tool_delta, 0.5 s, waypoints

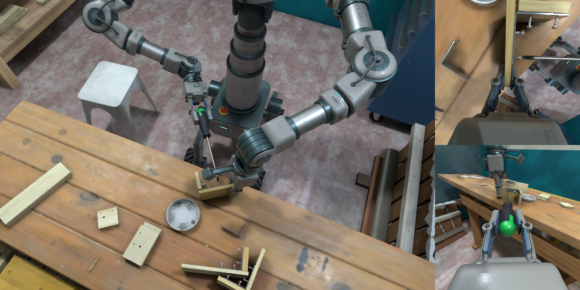R -31 771 556, 24 -1 -97, -96 -16 -23, 30. L 58 797 336, -16 99 -4, -22 0 98, 8. Base. Camera 1574, 2 86 51, 100 -2 0

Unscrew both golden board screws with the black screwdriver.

R498501501501499628470 L501501500500500500492 B500500500
